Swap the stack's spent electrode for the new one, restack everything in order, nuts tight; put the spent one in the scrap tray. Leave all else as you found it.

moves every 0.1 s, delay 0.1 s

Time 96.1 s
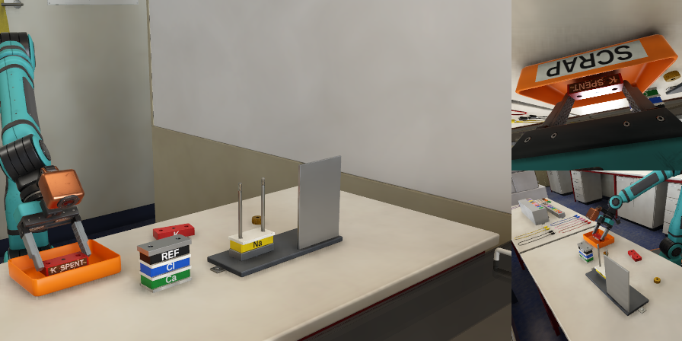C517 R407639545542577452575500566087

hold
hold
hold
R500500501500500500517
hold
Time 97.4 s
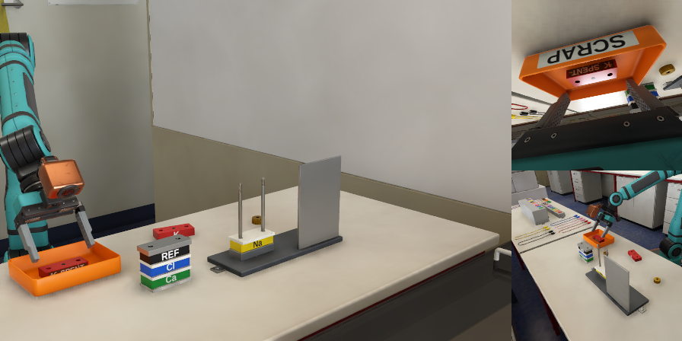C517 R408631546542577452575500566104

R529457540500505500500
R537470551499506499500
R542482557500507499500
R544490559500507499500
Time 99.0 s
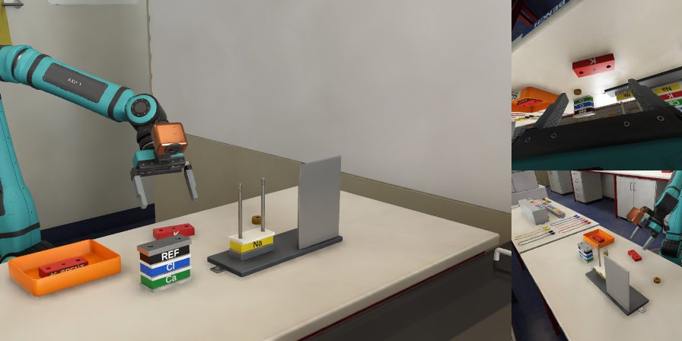C517 R452626604529577443589500545110

hold
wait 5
R499499499
hold
hold
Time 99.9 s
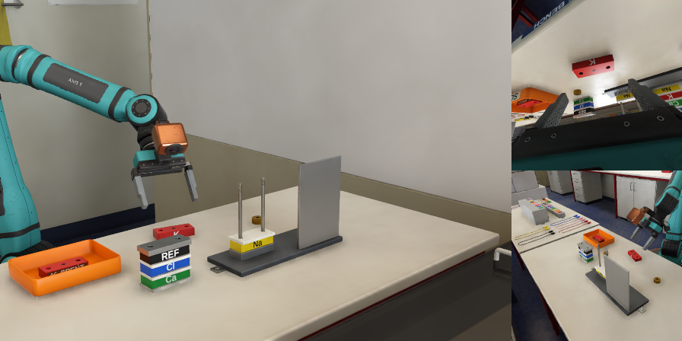C517 R452626604529577443589500545110

hold
R501505497
R503513494
R505526489
R507536486500501500494
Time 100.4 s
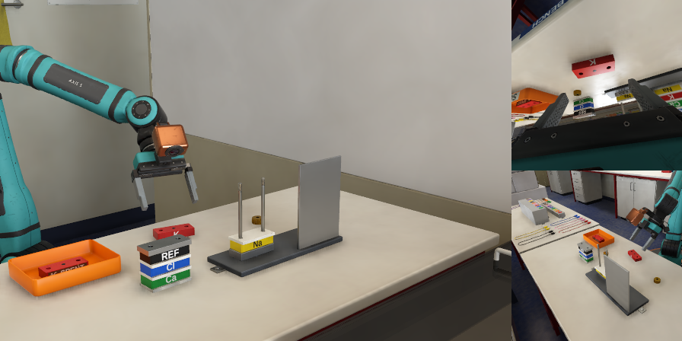C517 R452628603529577443589500545110

R505536489
R503530493
R500517498
hold
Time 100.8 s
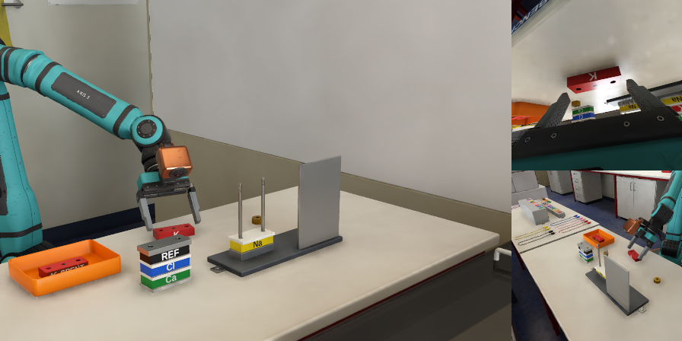C517 R454639599528577442590500544104

hold
hold
hold
R499498501500500500473
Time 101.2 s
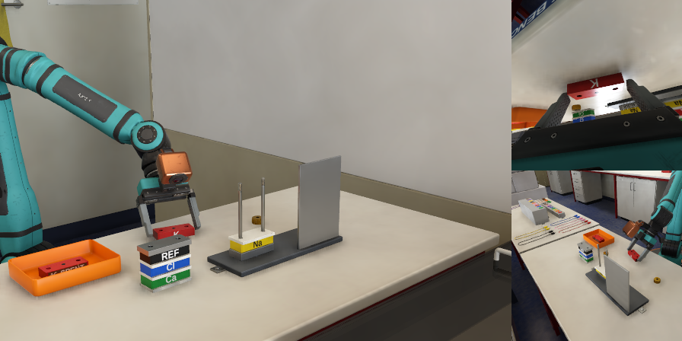C517 R454642599528577442590500544104

hold
hold
hold
R499495500
R499487500
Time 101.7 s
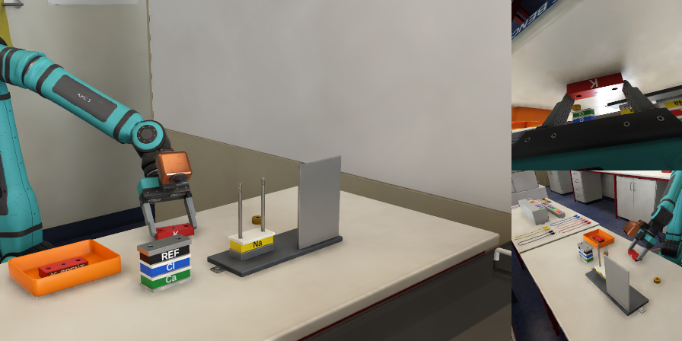C517 R454641599528577442590500544087

R502473498500499499500
R505457496
R512445491500498500500
R521440484500496500500
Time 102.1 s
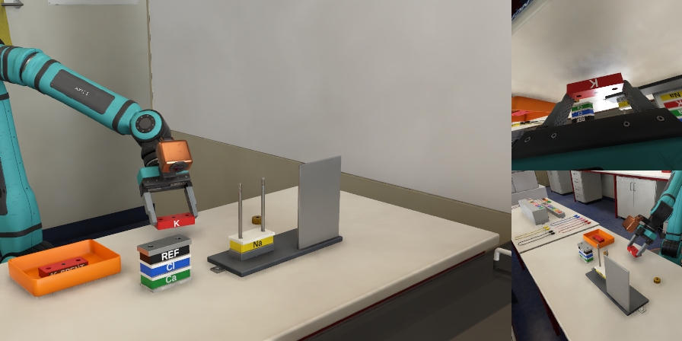C517 R455632598529577443589500545087

R529441478500495500500
R534444474500494500500
R537446472499494499500
R538448470499493499500
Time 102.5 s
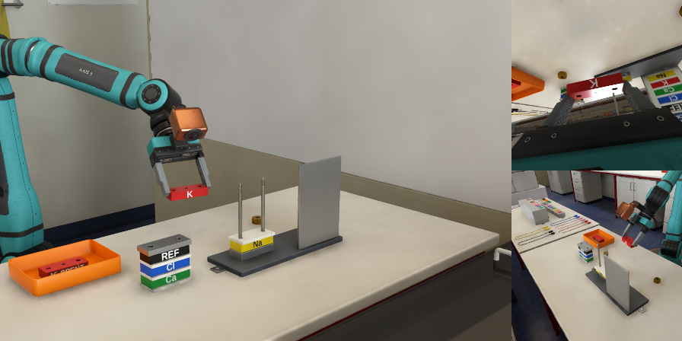C517 R465614591532577445587500550087

R541451468499493499500
R543455466500492500500
R546459465500492500500
R548464464500492500500
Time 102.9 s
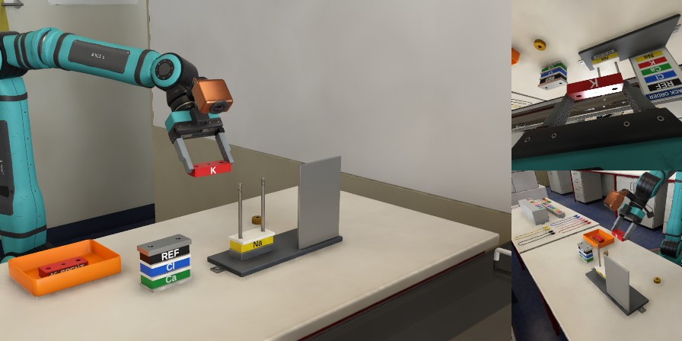C517 R479598581536577448582500557087

R548472464499492499500
R545483466499492499500
R536499472499494499500
R524516481499496499500
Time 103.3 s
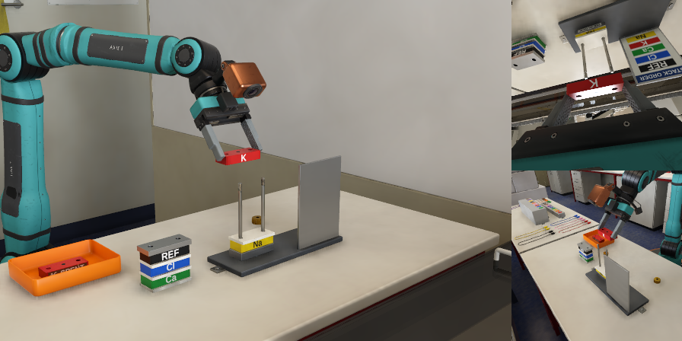C517 R494590569541577451576500564087

R513524490
R505521497500499499500
R501511499
hold
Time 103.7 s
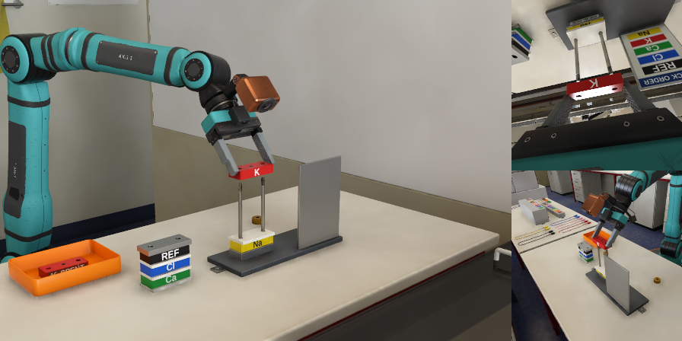C517 R499597565543576452575500566087

hold
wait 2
R500500501
R500502501
R500503501
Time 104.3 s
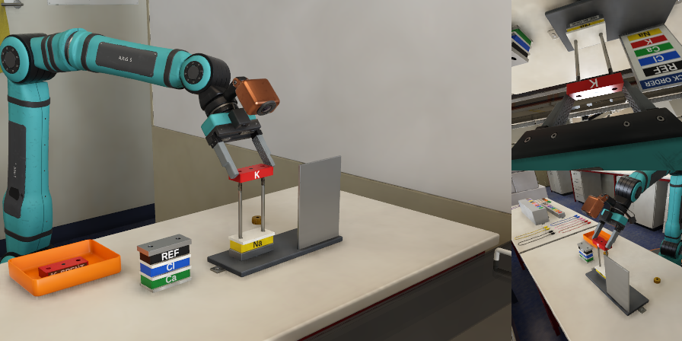C517 R499598565543577452575500566087

R500504501
R500504500
R500505500
R499503500
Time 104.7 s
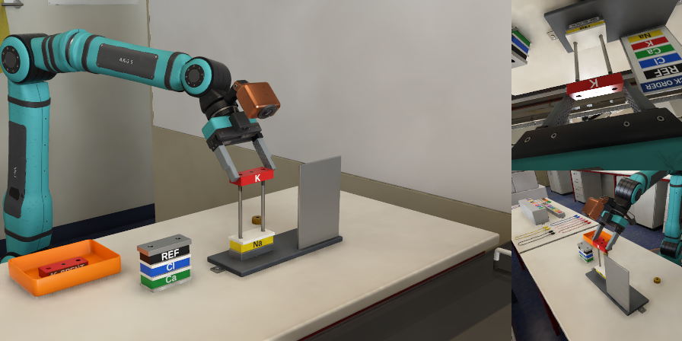C517 R500600565543577452575500566087

hold
hold
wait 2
R499505501
R499514501
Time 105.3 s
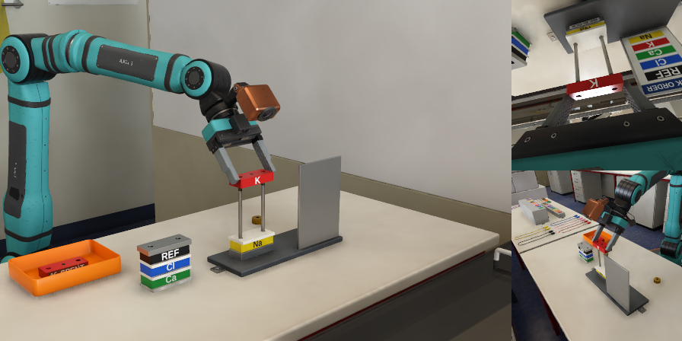C517 R500600565543577452575500566087

R499528501
R499539501
R499547501
R499549501
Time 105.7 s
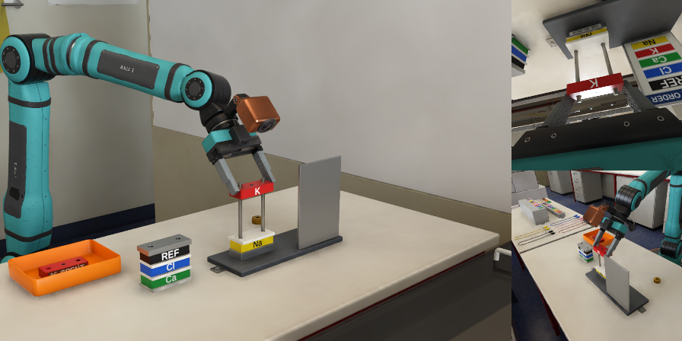C517 R499608565543577452575500566087

R499545501
R499538500
R499527500
R499518500
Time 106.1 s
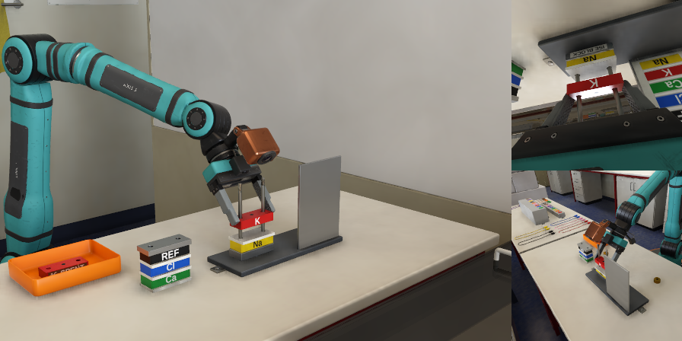C517 R499623565543576452575500566087

R499508501
R499503501
R500500501500499500500
R500500501
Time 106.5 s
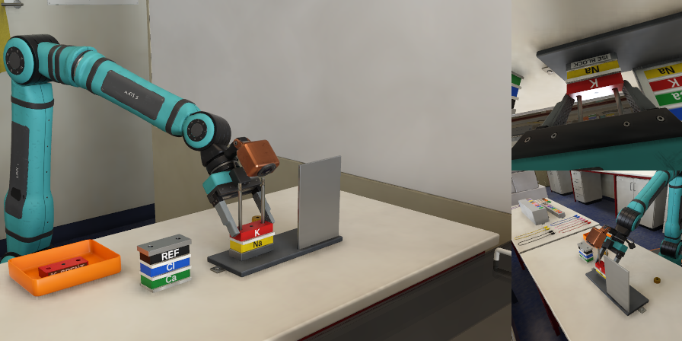C517 R499628565543576452575500566087

hold
hold
R500500500500500500523
hold
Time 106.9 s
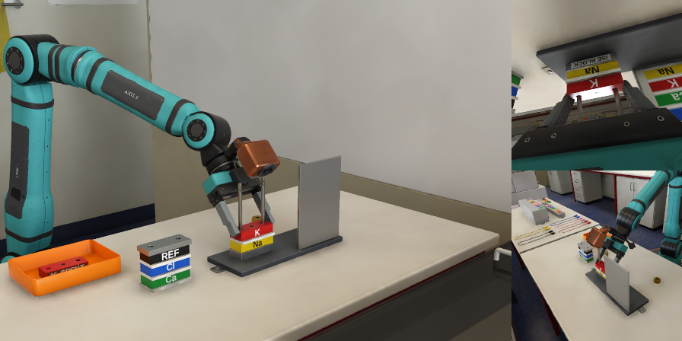C517 R499628565543577452574500567087

hold
R499498501
R496495504
R493491508
